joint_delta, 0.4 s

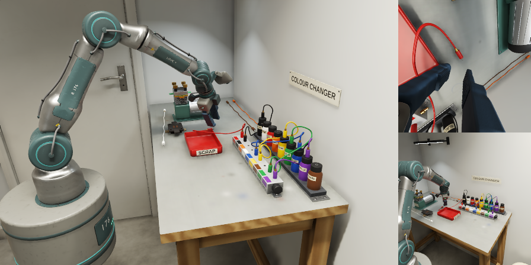R joints -30 26 98 29 35 35, 558 384 72, 20 44 -87, 39 78 49, 30. Torso joints 36. Base. Camera 577 -801 506, -7 92 -39, 100 6 -4

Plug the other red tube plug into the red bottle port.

R498598342467725179500 B500500500
